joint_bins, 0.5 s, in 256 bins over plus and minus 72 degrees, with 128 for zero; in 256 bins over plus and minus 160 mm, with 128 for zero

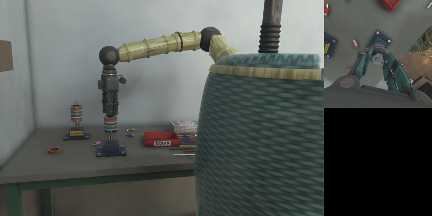R joints 129 40 57 107 116 77 -7, 704 -165 200, 0 0 -100, -89 46 0, 40. Torso joints 608. Base. Camera -58 634 433, 52 -83 -20, -85 -53 3

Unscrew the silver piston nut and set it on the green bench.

139 121 113 128 137 118 226 90 128 128 128 128
